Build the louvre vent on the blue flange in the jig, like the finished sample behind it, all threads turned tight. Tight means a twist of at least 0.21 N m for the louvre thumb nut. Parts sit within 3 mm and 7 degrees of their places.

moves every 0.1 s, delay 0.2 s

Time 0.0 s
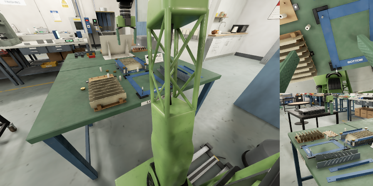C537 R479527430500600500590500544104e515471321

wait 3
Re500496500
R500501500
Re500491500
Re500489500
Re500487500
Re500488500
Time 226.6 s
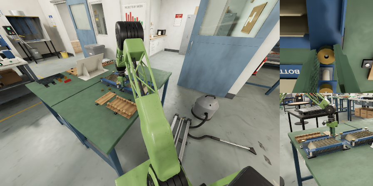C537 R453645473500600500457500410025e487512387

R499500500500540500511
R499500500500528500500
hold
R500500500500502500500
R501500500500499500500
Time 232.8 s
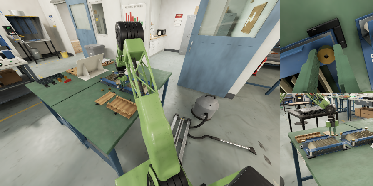C537 R453644473500600500427500568025e487512387

R500500500500541500500
R501500500500541500500
R501500500500540500500
R500500500500540500500
R500500500500540500500
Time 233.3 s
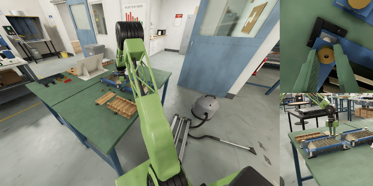C537 R453644473499600500502500600025e487512387

R500500500500540500500
R501500499500541500500
R500500499500541500500
R500500499499540500500
R500500499499540500500
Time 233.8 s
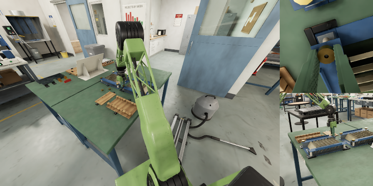C537 R453644473499600500564500577025e487511387

R501500499500540500500
R500500499500540500500
R500500499499541500500
R500500499499541500500
R500500499500540500500
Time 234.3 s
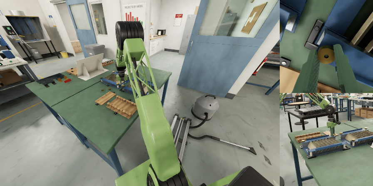C537 R453645473500600501599500512025e487511387

R500500499500540500500
R500500499500540500500
R500500499500540500500
R500500499500541500500
R500500499500541500500
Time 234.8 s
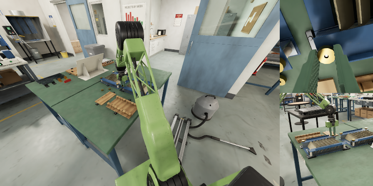C537 R453645473500600501581500441025e487511387

R500500500500540500500
R500500500500540500500
R500500500500540500500
R499500500500540500500
R499500500500541500500
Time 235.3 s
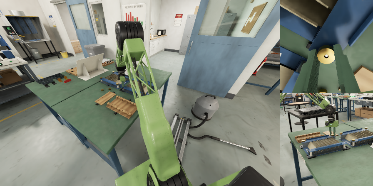C537 R453645473500600500510500401025e487512387

R500500500500541500500
R500500500500540500500
R500500500500540500500
R500500500500540500511
R500500500500530500500
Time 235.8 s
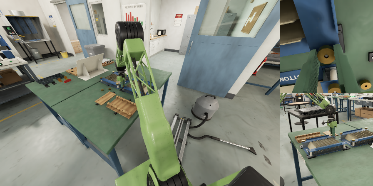C537 R453645473500600500446500416025e487512387

R500500500500514500500
hold
hold
R500500500500489500500
R500500500500473500500
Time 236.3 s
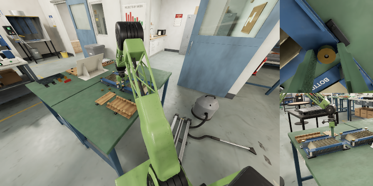C537 R453645473500600500416500446036e487512387

R500500500500463500500
R500500500500460500500
R500500500500460500500
R500500500500460500500
R500500500500459500500
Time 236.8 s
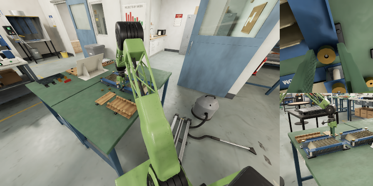C537 R453645473501600500451500413036e487512387

R500500500500459500500
R500500500500460500500
R500500500500460500500
R500500500500460500500
R500500500500460500500
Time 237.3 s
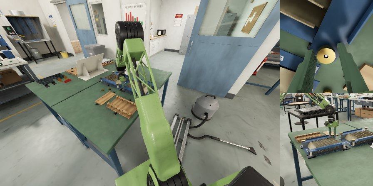C537 R453645473500600501531501405036e487511387

R500500500499460500500
R500500500499460500500
R500500500500460500500
R500500500500459500500
R499500500500459500500
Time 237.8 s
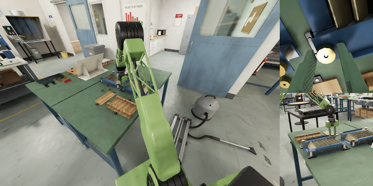C537 R453645473500600500588500452036e487512387

R500500500500460500500
R500499500500460500500
R500500500500460500500
R500501500500460500500
R500500500500460500500
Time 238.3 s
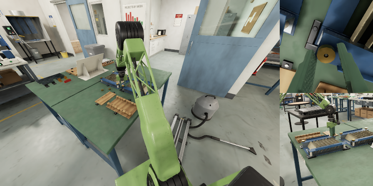C537 R453644473500600500597500526036e487512387

R500500500500460500500
R500500500500459500500
R500500500500459500500
R500500500500460500500
R500500500500460500500
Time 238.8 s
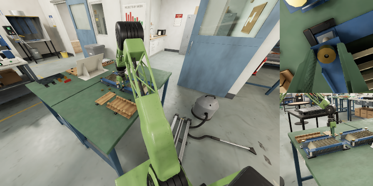C537 R453645473500600500552500585036e487512387

R500500500500460500500
R500500500500460500500
R500500500500460500500
R500500500500460500500
R500500500500460500500
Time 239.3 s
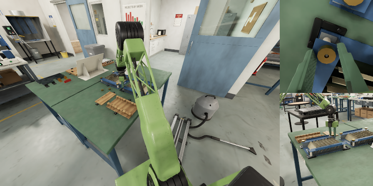C537 R453645473500600500488500599036e487512387

R500500500500459500500
R500500500500459500500
R500500500500460500500
R500500500500460500500
R500500500500460500500
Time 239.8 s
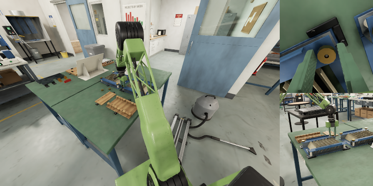C537 R453645473500600500423500563036e487512387

R500500500500465500464
R500500500500480500500
hold
R500500500500499500500
hold
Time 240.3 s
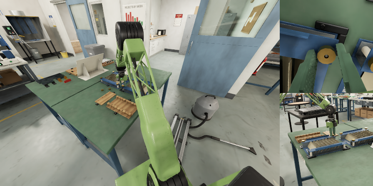C537 R453645473500600500400500506026e487512387

hold
hold
hold
R500500500500517500500
R500500500500534500500
R500500500500540500500
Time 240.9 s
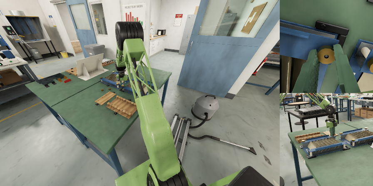C537 R453645473500600500400500505025e487512387

R500500500500540500500
R500500500500540500500
R500500500500541500500
R500500500500541500500
R500500500500540500500
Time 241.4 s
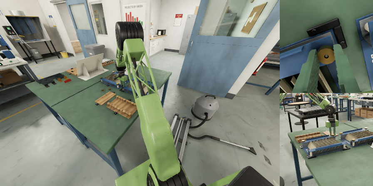C537 R453645473500600500432500574025e487512387

R501500500500540500500
R501500500500540500500
R500500500500540500500
R500500500500541500500
R500500500500541500500
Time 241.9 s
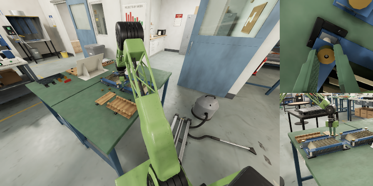C537 R453645473500600500501500600025e487512387

R501500500500540500500
R501500500500540500500
R500500499500540500500
R500500499500540500500
R500500499500541500500
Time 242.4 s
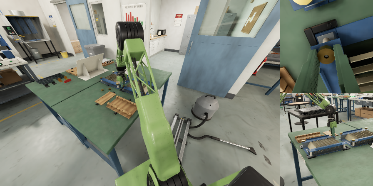C537 R453645473499600500570500572025e487512387

R501500499500541500500
R500500499500540500500
R500500499500540500500
R500500499500540500500
R500500499500540500500
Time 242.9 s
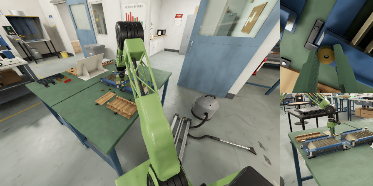C537 R453645473499600500600501505025e487512387

R500500499500540500500
R500500499499541500500
R500500499499541500500
R500500499500540500500
R500500499500540500500
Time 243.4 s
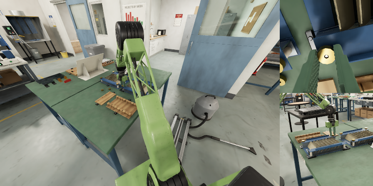C537 R453645473500600501576501435025e487512387

R500500499500540500500
R500500500500540500500
R500500500500541500500
R500500500500541500500
R499500500500540500500
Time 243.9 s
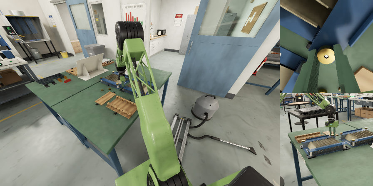C537 R453645473500600501518501402025e487512387

R499500500500540500500
R500500500500540500500
R500500500500540500500
R500500500500540500511
R500500500500530500500
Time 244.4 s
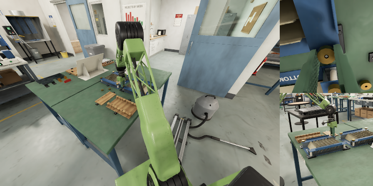C537 R453645473500600500446501416025e487512387

R500499500500514500500
hold
R500500500
R500501500500489500500
R500500500500473500500
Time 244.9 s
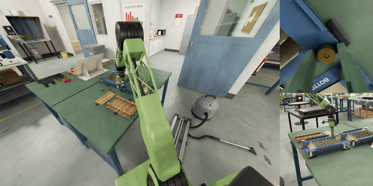C537 R453645473501600500416501446036e487512387

R500499500500463500500
R500500500500460500500
R500500500500460500500
R500500500500460500500
R500500500500460500500
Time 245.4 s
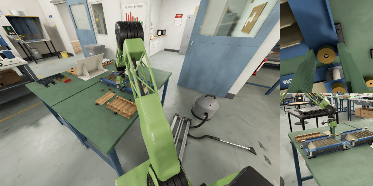C537 R453645473500600500451501413036e487512387

R500500500500460500500
R500500500500459500500
R500500500500459500500
R500500500499460500500
R500500500499460500500
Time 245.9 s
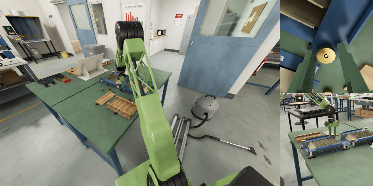C537 R453645473500600501532501405036e487511387

R500500500500460500500
R500500500500460500500
R500500500500460500500
R500500500500460500500
R500500500500460500500
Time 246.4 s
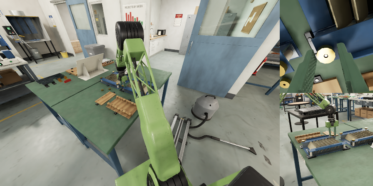C537 R453645473500600500588500452036e487512387

R499500500500459500500
R499500500500459500500
R500500500500460500500
R501500500500460500500
R500500500500460500500
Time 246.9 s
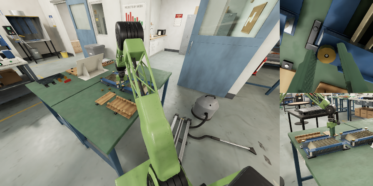C537 R453645473500600500598500519036e487512387

R500500500500460500500
R500500500500460500500
R500500500500460500500
R500500500500460500500
R500500500500459500500
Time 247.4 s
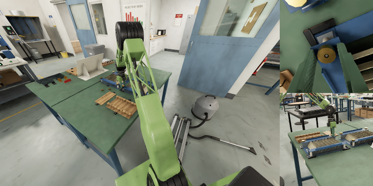C537 R453645473500600500553500585036e487512387

R500500500500459500500
R500500500500460500500
R500500500500460500500
R500500500500460500500
R500500500500460500500
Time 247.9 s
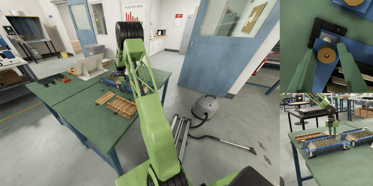C537 R453645473500600500480500598036e487512387

R500500500500460500500
R500500500500460500500
R500500500500460500500
R500500500500459500500
R500500500500459500500
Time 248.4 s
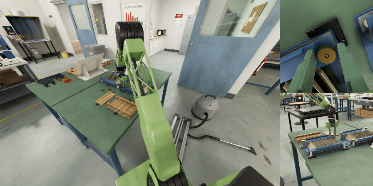C537 R453645473500600500423500564036e487512387

R500500500500465500464
R500500500500480500500
hold
hold
hold
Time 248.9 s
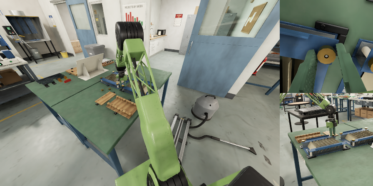C537 R453645473500600500400500505026e487512387

hold
hold
hold
R500500500500517500500
R500500500500534500500
R500500500500540500500
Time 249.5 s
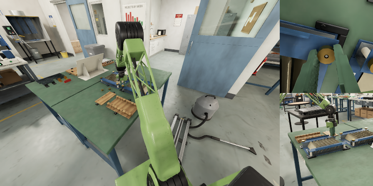C537 R453645473500600500400500506025e487512387

R500500500500540500500
R500500500500540500500
R500500500500540500500
R501500500500540500500
R501500500500540500500
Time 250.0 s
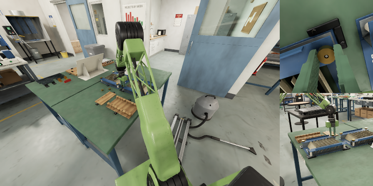C537 R453645473500600500427500568025e487512387

R501500500500541500500
R500500500500541500500
R501500500500540500500
R501500500500540500500
R501500500500540500500
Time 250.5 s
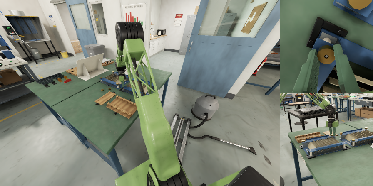C537 R453645473500600500502500600025e487512387

R501500500500540500500
R501500499500541500500
R501500499500541500500
R501500499500540500500
R501500499500540499500
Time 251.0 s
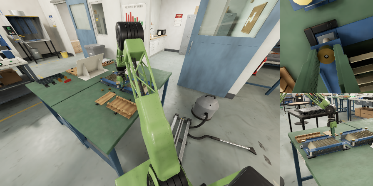C537 R453645473499600500564501577025e487512387

R501500499500540499500
R500500499500540500500
R500500499500541500500
R500500499500541500500
R500500499500540500500
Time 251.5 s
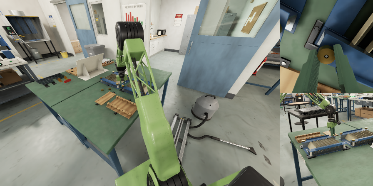C537 R453645473499600500599501512025e487512387

R500500499500540500500
R500500499500540500500
R500500499500540500500
R500500499500540500500
R500500499500541500500
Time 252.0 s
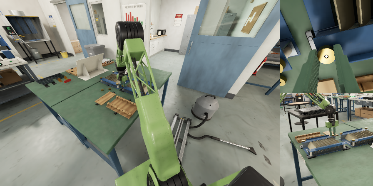C537 R453645473500600501576501435025e487512387

R499500499500541500500
R499500499500540500500
R499500500500540500500
R500500500500540500500
R499500500500540500500
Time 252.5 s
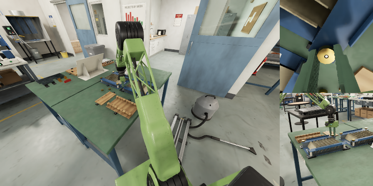C537 R453645473500600501518501402025e487512387

R499500500500540500500
R499500500500540500500
R499500500500541500500
R499500500500541500511
R499500500500530500500
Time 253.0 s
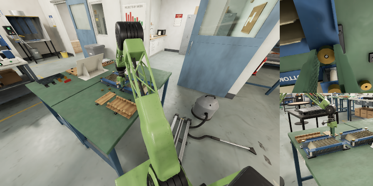C537 R453645473501600500446501416025e487512387

R500500500500513500500
hold
hold
R500500500500489500500
R500500500500473500500
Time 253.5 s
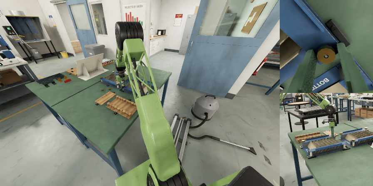C537 R453645473501600500416501446036e487512387

R500500500500463500500
R500500500500460500500
R500500500500460500500
R500500500499460500500
R500500500499460500500
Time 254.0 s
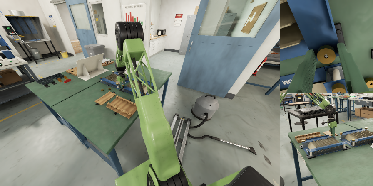C537 R453645473501600501458501409036e487512387

R500500500500460500500
R500500500500459501500
R500500500500459500500
R500500500500460500500
R499500500500460500500
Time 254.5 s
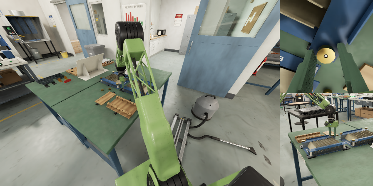C537 R453645473500600500532500405036e487512387

R500500500500460500500
R500500500500460500500
R500500500500460500500
R500500500500460500500
R500500500500460500500
